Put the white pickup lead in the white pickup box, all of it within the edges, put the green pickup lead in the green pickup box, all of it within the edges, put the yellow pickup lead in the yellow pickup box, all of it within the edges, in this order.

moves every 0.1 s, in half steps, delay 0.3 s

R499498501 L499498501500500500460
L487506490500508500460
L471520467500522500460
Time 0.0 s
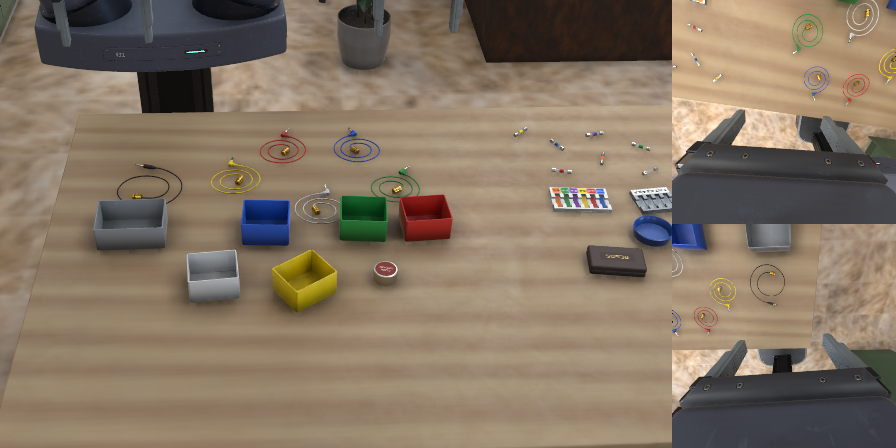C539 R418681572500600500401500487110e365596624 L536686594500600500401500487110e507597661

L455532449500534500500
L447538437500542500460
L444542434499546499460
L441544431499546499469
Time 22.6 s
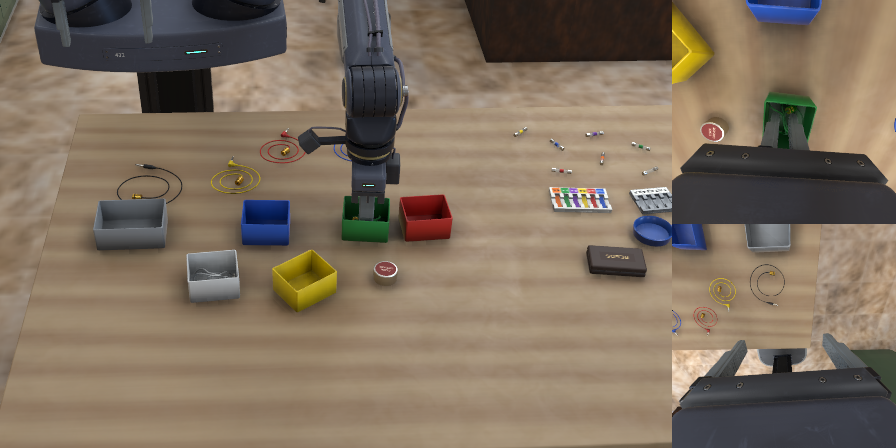C539 R418681572500600500401500487110e365596624 L516732530500600501502499600013e510649604

hold
hold
L499498501
hold
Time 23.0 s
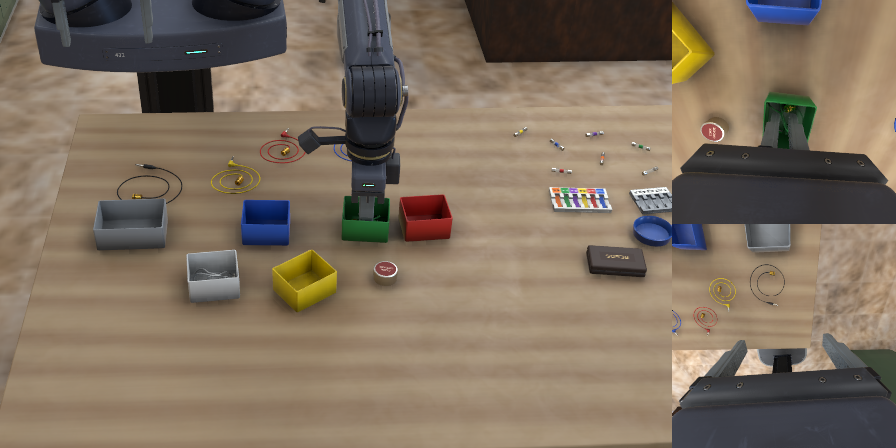C539 R418681572500600500401500487110e365596624 L516732530500600501502499600013e510649604

hold
hold
L499464501
L496430504500502500533
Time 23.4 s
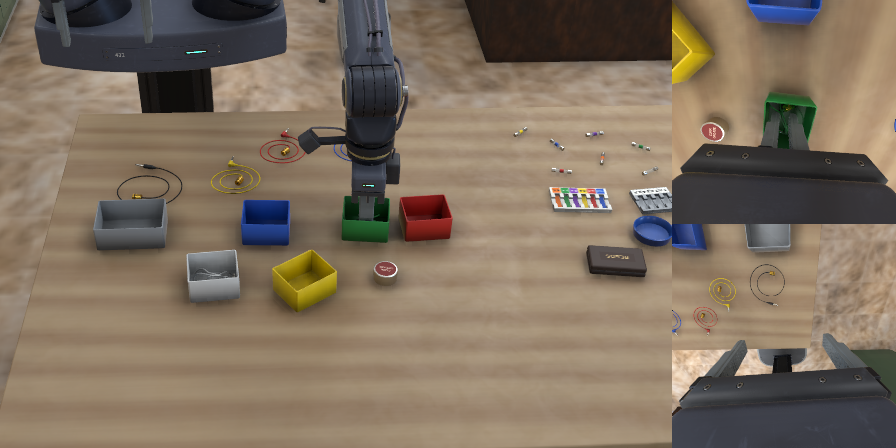C539 R418681572500600500401500487110e365596624 L516732529500600501502499600013e510649604

L479418515500512500500
L457428531500522500500
L433454549500530500500
L414480561500534500500
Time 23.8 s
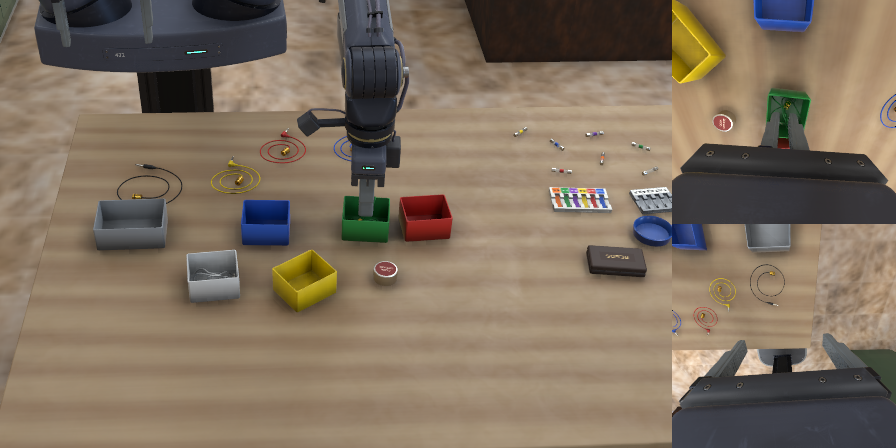C539 R418681572500600500401500487110e365596624 L515721531500600501506499600016e509642606

L409496567500534500500
L410500566500534500500
L409500564500534500500
L410500563500534500500e493472518
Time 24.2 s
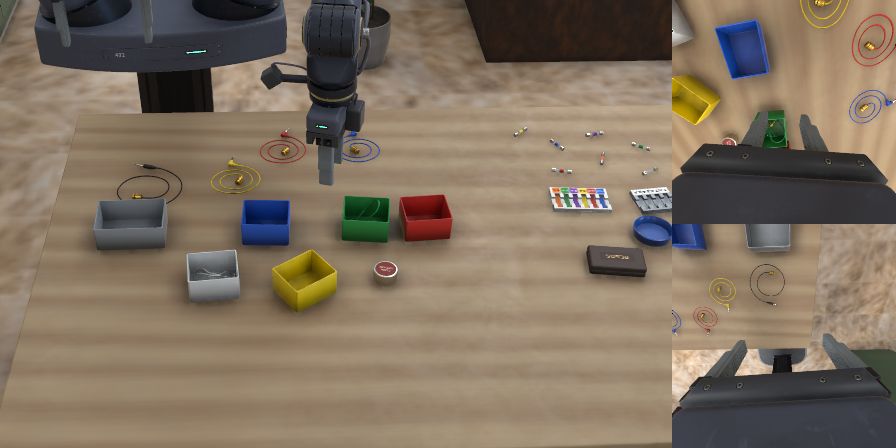C539 R418681572500600500401500487110e365596624 L501715541501600500526500597046e509630613

L410504566501534501500
L414510564501532501500
L426514553500522500500
L443516539500510500500
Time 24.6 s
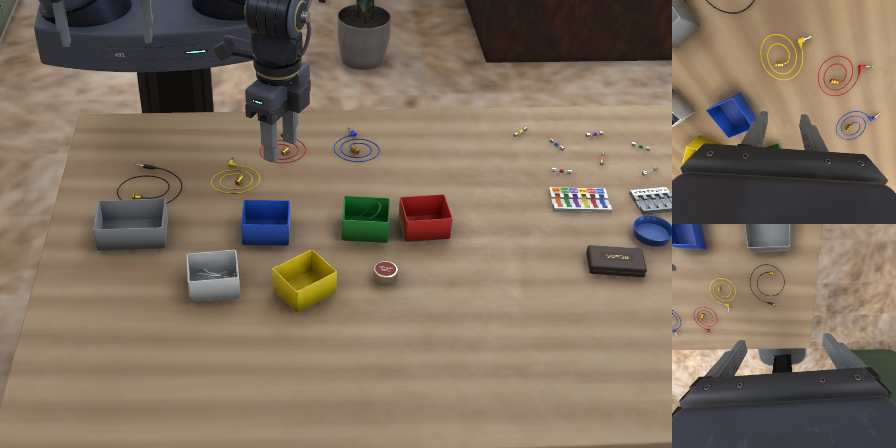C539 R418680572500600500401500487110e365596624 L481716555501600500550500587046e507621619

L469510522
hold
hold
hold
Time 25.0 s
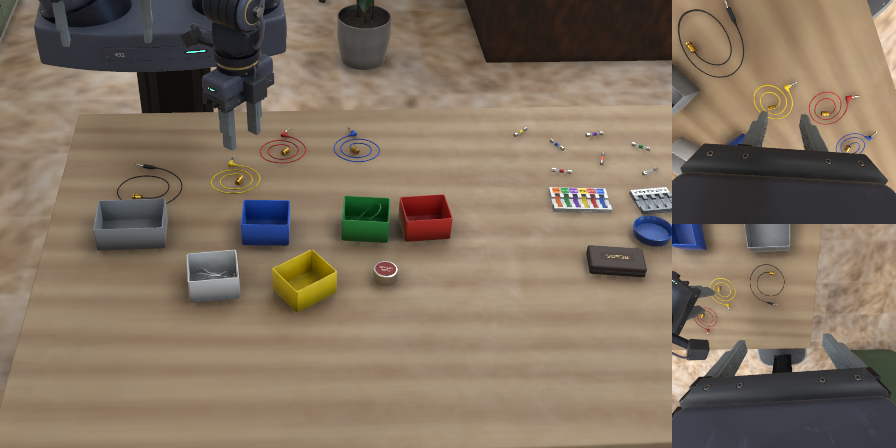C539 R418681572500600500401500487110e365596624 L467719565501600500562500579046e504617619

hold
hold
L500500503
hold
L501500501500502500500
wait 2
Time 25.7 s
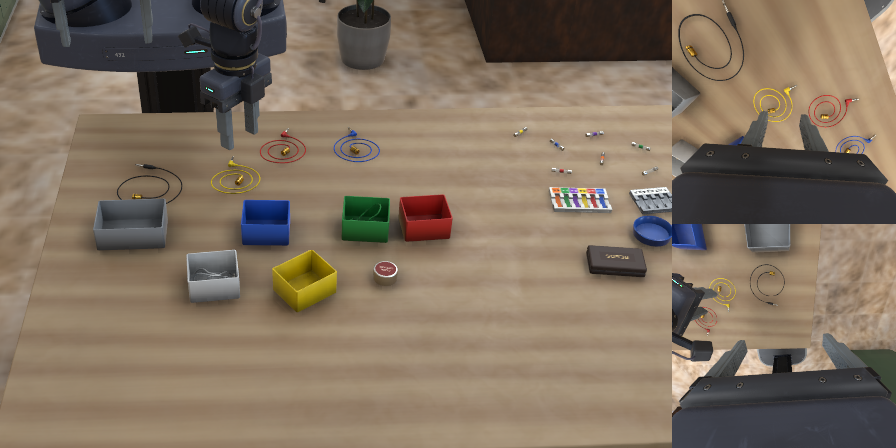C539 R418681572500600500401500487110e365596624 L466719565500600500561500579046e503617619

hold
L499522501499498501500
L497548500
L499562501
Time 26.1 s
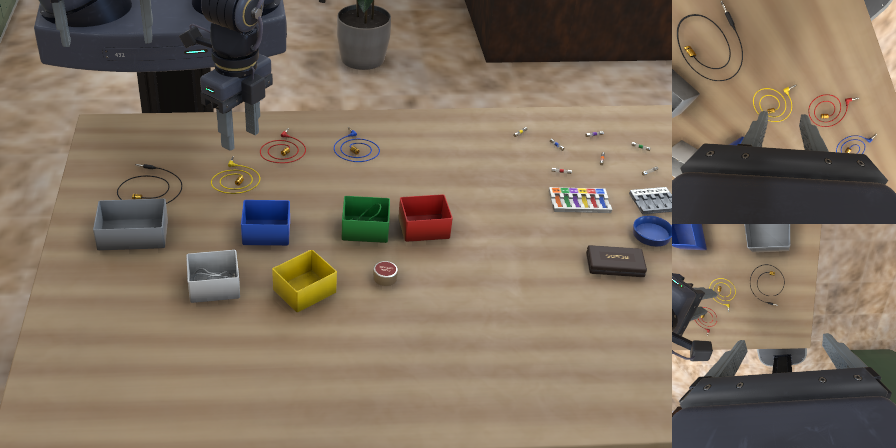C539 R418681572500600500401500487110e365596624 L467719565500600500562500578046e503617619

L500558500500498500500
L500546500
L499532501
L500516503
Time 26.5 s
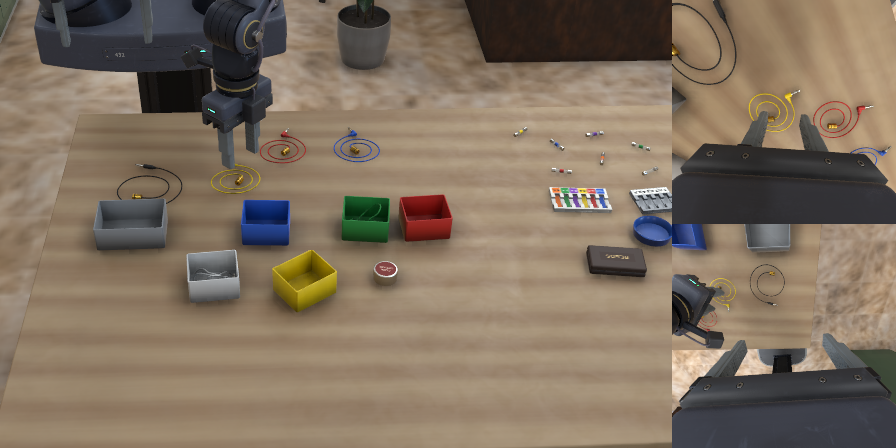C539 R418681572500600500401500487110e365596624 L466730565500600500561500579046e503621615

hold
hold
L499502501500500500460
L499502501500500500460
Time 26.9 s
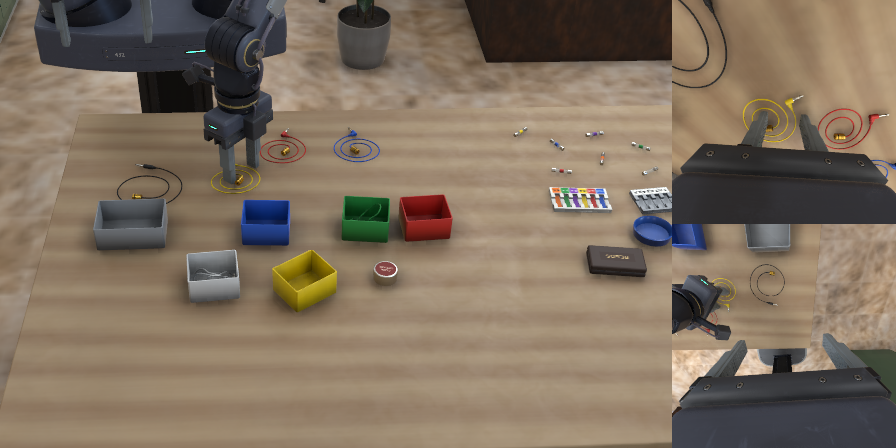C539 R418680572500600500401500487110e365596624 L466735565500600500561500579046e502625612

L500502503500500500460
hold
L500502503500500500463
hold
hold
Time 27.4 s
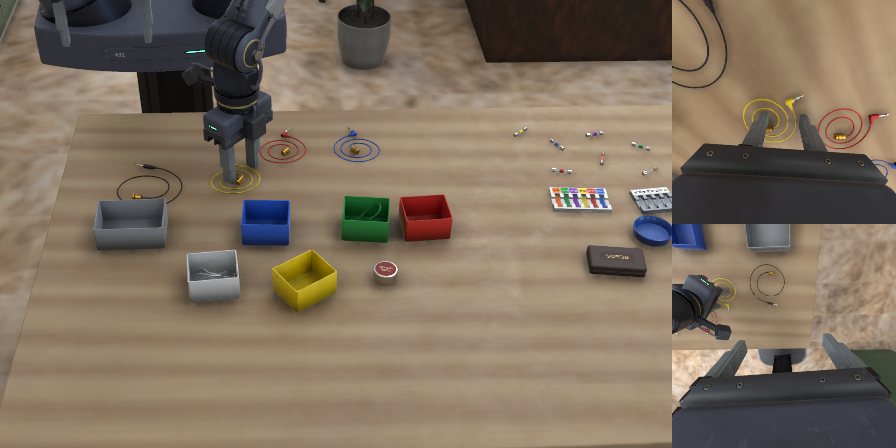C539 R418681572500600500401500487110e365596624 L466735565500600500561500579037e502625612

hold
hold
hold
hold
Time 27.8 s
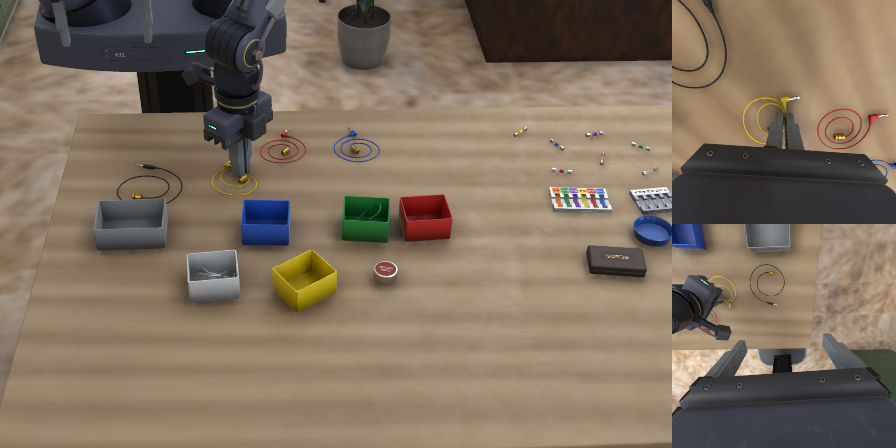C539 R418681572500600500401500487110e365596624 L466736565500600500561500579004e502625612

hold
hold
hold
L500474500
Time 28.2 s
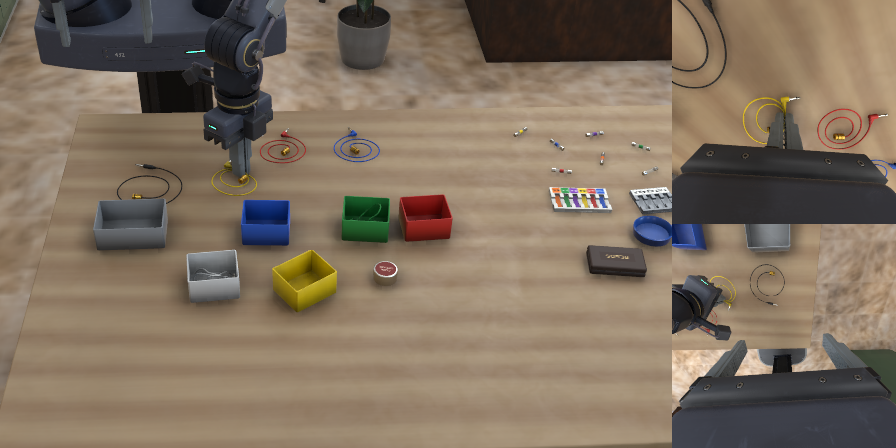C539 R418681572500600500401500487110e365596624 L466736565500600500561500579002e502625612

L500444500499498501500
L499418501494484500500
L500404503490468498500
L501400493489460500500
L507406479487458501500
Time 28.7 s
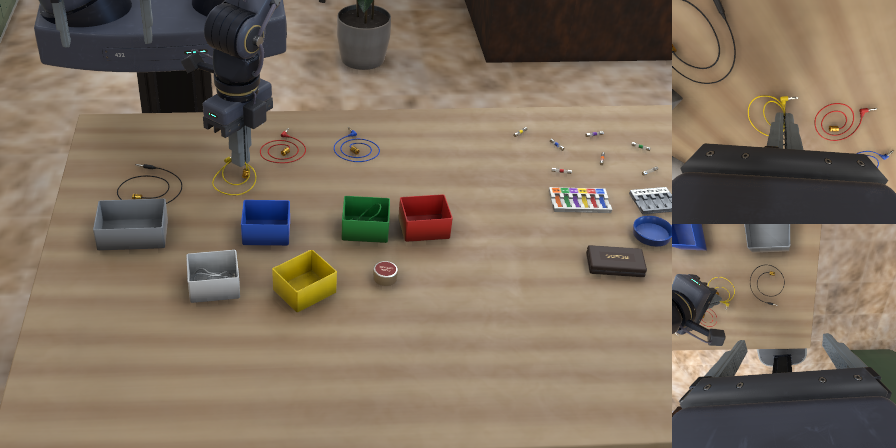C539 R418681572500600500401500487110e365596624 L467728565500600499559501581002e503622615

L520430452486458503500
L530460428487458504500
L536482411487458504500
L538496407486458506500
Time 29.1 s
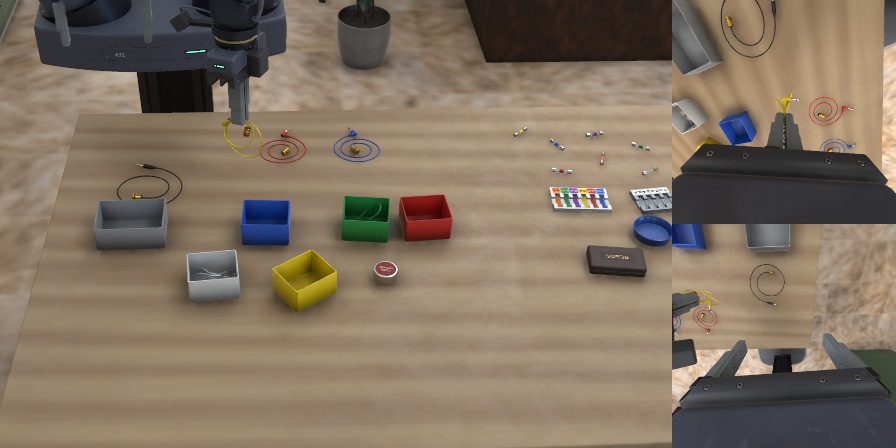C539 R418680572500600500401500487110e365596624 L468707561501599490532510594002e501610626

L538502407486458506500
L538502407484458507500
L536502408484460507500
L539500408483460508500
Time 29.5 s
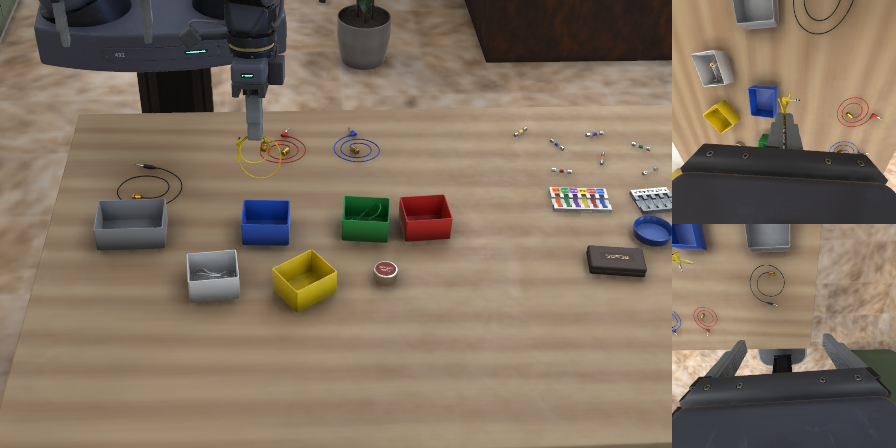C539 R418681572500600500401500487110e365596624 L477704539502598480496520598002e499615619

L539502406483460508500
L538502407484460510500
L536502408484460513500
L535500413484464513500
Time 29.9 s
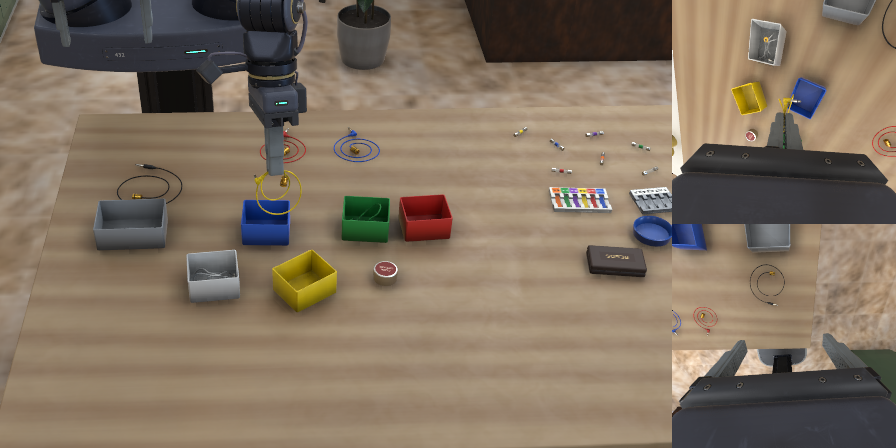C539 R418681572500600500401500487110e365596624 L485704521503596471468529591002e497622612

L530500425489476508500
L525500442494488503500
L513500470
L503500492
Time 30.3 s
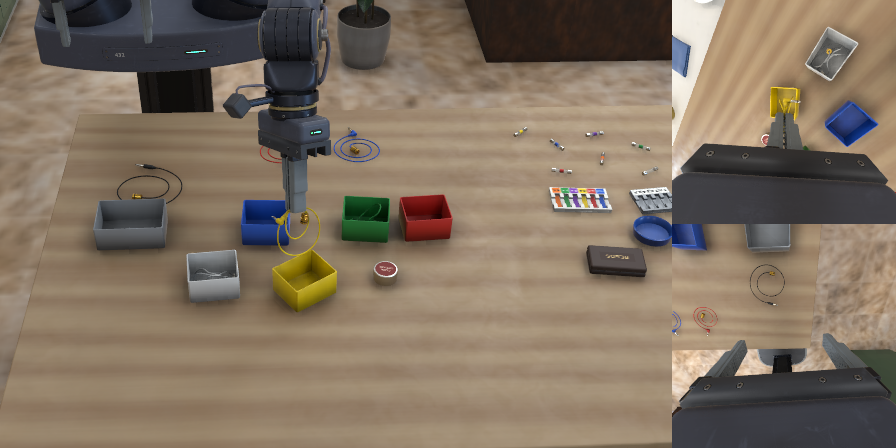C539 R418681572500600500401500487110e365596624 L492705501504593463442533575002e494636602

hold
hold
hold
hold
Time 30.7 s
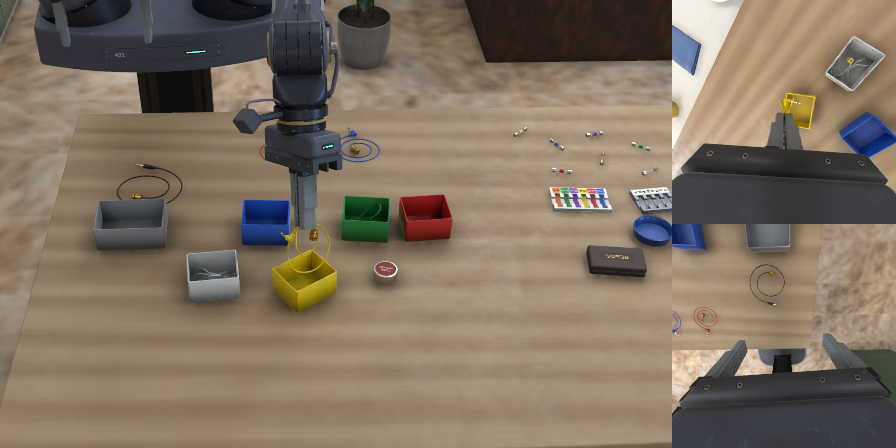C539 R418681572500600500401500487110e365596624 L495705495505592462440533573002e489649596

hold
L499498504
L499498507
hold
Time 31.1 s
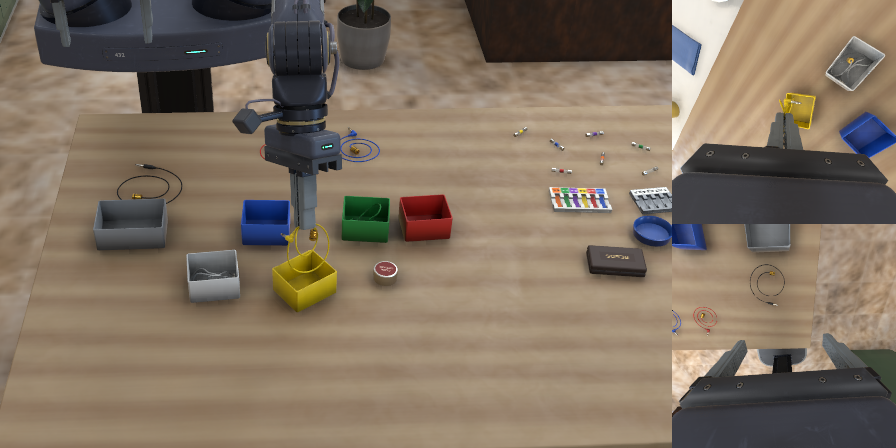C539 R418681572500600500401500487110e365596624 L495705495505592461440533573002e489649596

hold
hold
hold
hold
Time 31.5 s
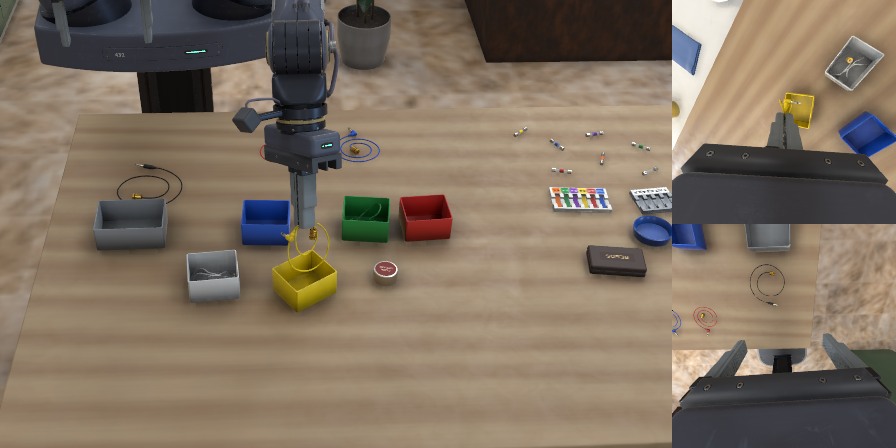C539 R418681572500600500401500487110e365596624 L495705495505592461440534573002e489648596

hold
hold
L499518501
L497538500
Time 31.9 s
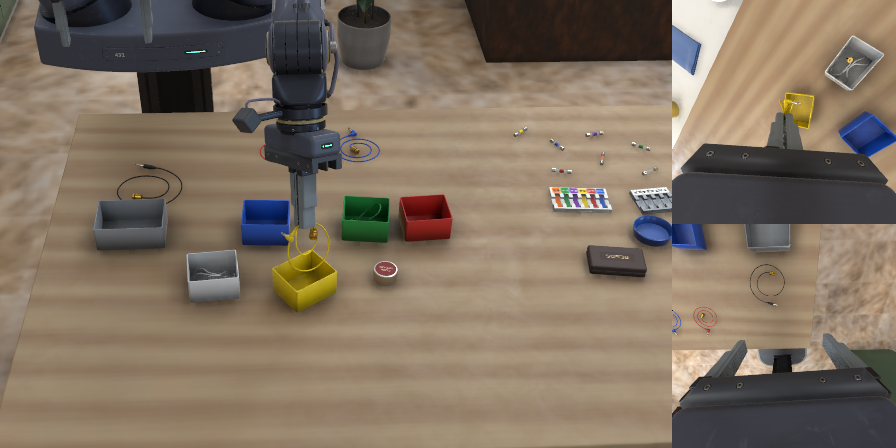C539 R418681572500600500401500487110e365596624 L495705495505592461440533573002e489648596

L499548501497498500500
L500546503
L503546503
L503548503
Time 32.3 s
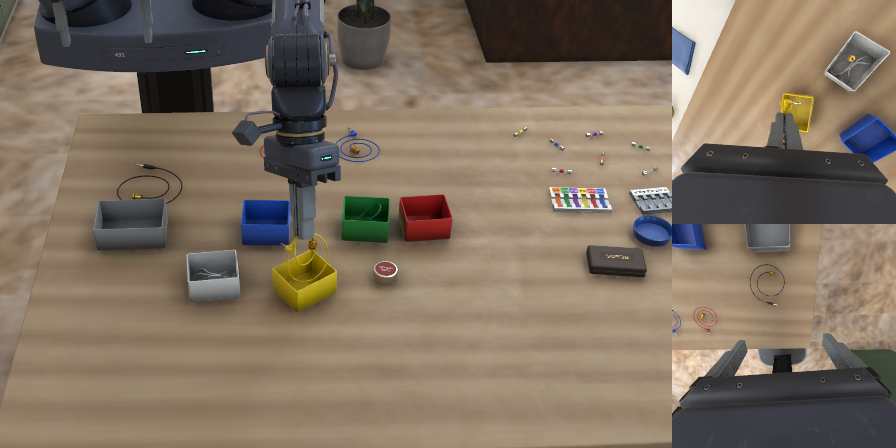C539 R418681572500600500401500487110e365596624 L494711495505592461440533573002e489650596

L503546500
L501546499
L500544500
L499538499500500500511
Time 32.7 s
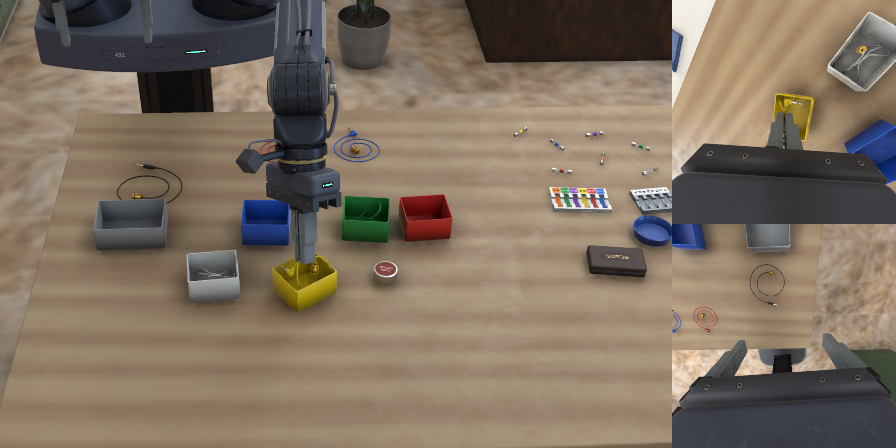C539 R418681572500600500401500487110e365596624 L495722495505592461439534572002e491653595

L497520500
hold
L500498503
hold
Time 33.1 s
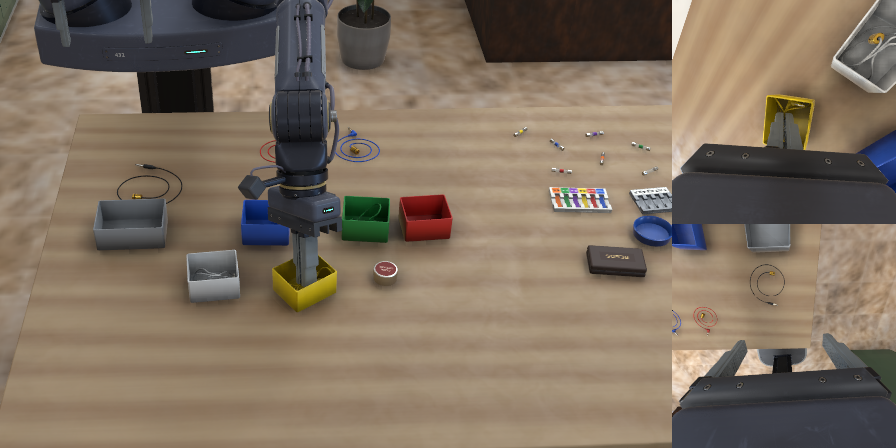C539 R418681572500600500401500487110e365596624 L495731494505592461439534572002e490660594

hold
hold
hold
hold
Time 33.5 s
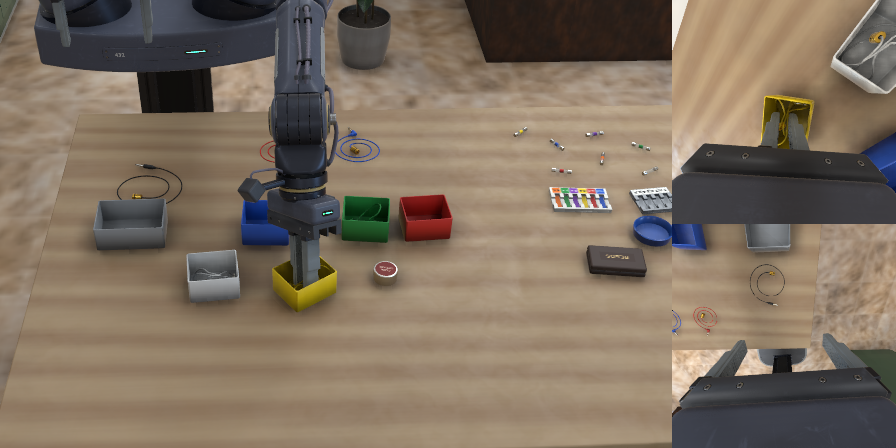C539 R418681572500600500401500487110e365596624 L495732494505592461439534572013e490660594

hold
hold
L498466516
L497434531503498500540
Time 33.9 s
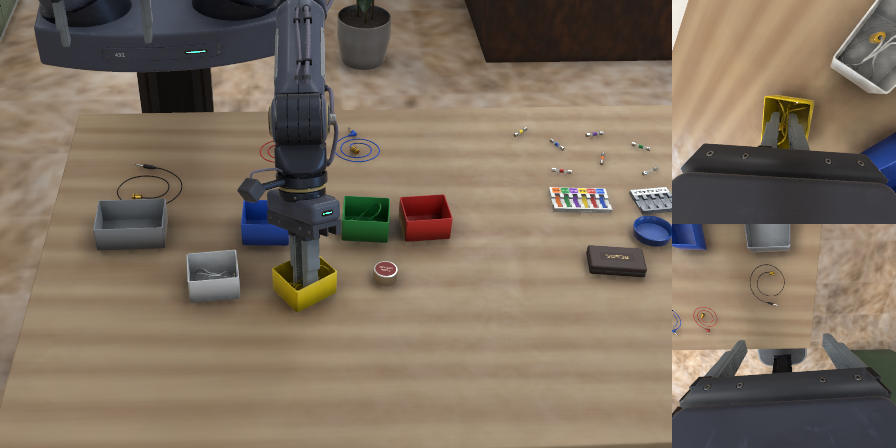C539 R418681572500600500401500487110e365596624 L495731494505592461439534572013e490660594

L507414547510494502540
L518416555520490506540
L540422561525486509540
L559432569528484509540
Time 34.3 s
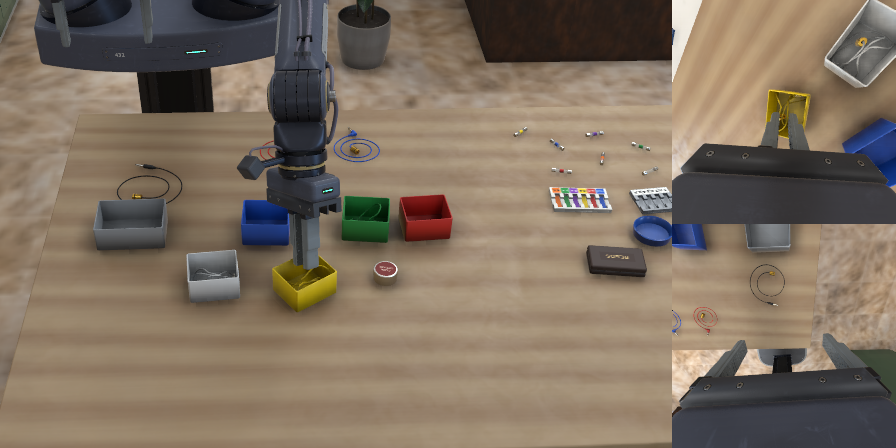C539 R418681572500600500401500487110e365596624 L495722498505592462439533572013e492651596

L566442570530484507540
L563446567528484506530
L553456557524488504500
L539468546520490503500
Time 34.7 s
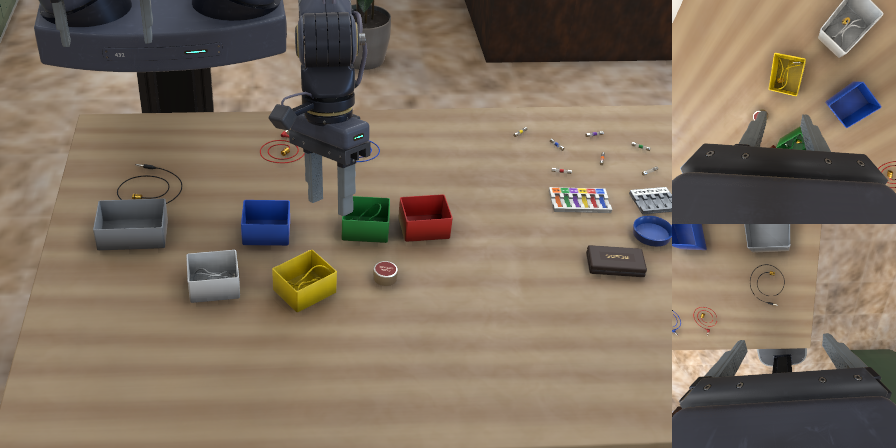C539 R418681572500600500401500487110e365596624 L505706511503598480430516569054e496641601

L520486526
hold
L500498506
hold
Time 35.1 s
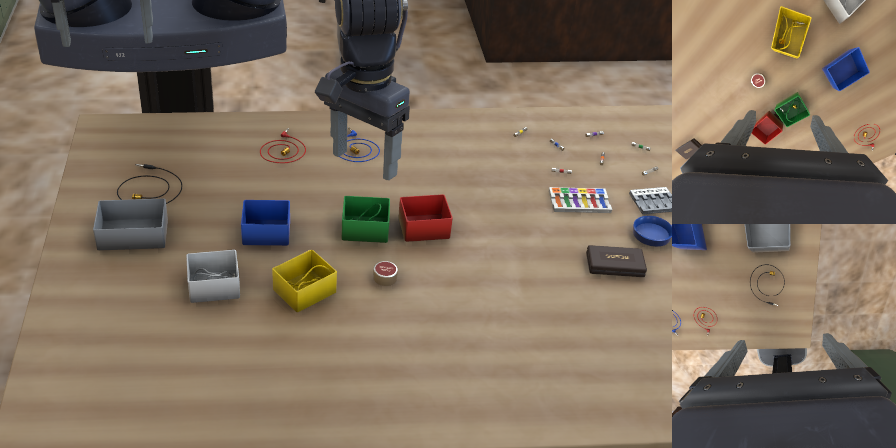C539 R418681572500600500401500487110e365596624 L515698521501600496424504564080e499643601

hold
hold
hold
hold
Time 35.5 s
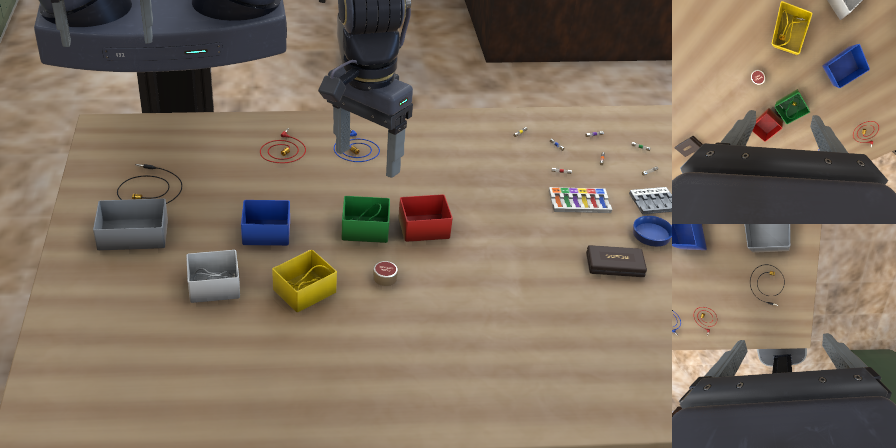C539 R418681572500600500401500487110e365596624 L516698522501600496424503564080e499643601

hold
hold
hold
hold
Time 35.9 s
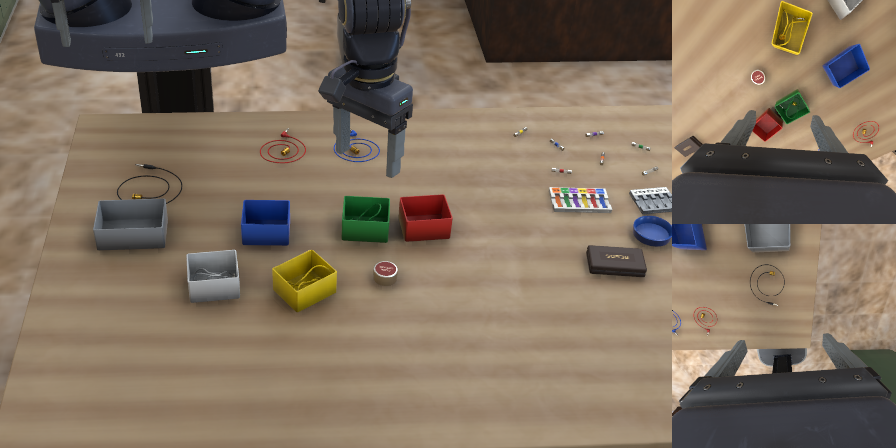C539 R418681572500600500401500487110e365596624 L516698522501600496424503564080e499643601

hold
hold
hold
hold
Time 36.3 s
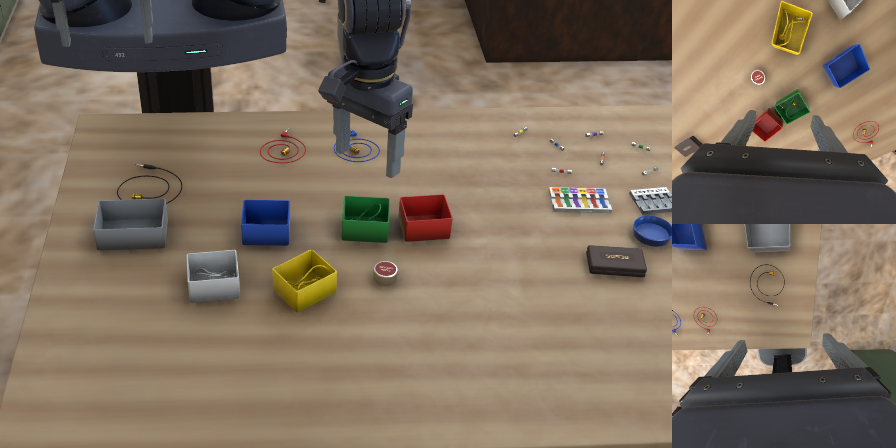C539 R418681572500600500401500487110e365596624 L516698522501600496424503564080e499643601

done
